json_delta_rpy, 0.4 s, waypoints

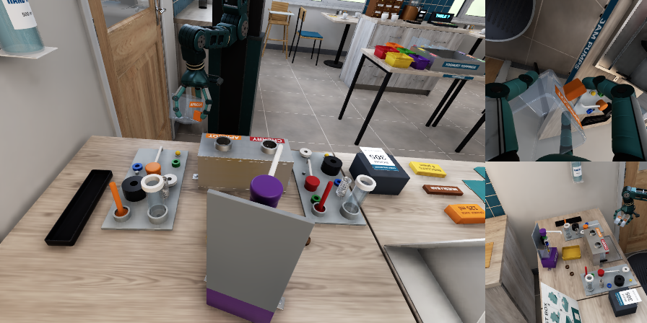R 312 -49 76, 41 9 -91, 90 12 42, 83, tips 0 -58 152, 33 19 151, -46 27 153. Base. Camera 1056 226 505, -78 -9 -62, -19 98 10

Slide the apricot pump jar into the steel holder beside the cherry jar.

{"arm": {"position": {"x": 18.4, "y": 41.0, "z": -2.6}, "rotation": {"roll": -7.4, "pitch": 8.8, "yaw": 43.4}, "grip": 0.46, "thumb": {"thumb_x": 0.0, "thumb_y": 17.0, "thumb_z": -1.0}, "index": {"index_x": -7.1, "index_y": -5.5, "index_z": -2.0}, "middle": {"middle_x": 19.0, "middle_y": -17.0, "middle_z": -5.0}}, "base": {"forward": 0.1, "left": 0.0, "turn_left": 0.0}}
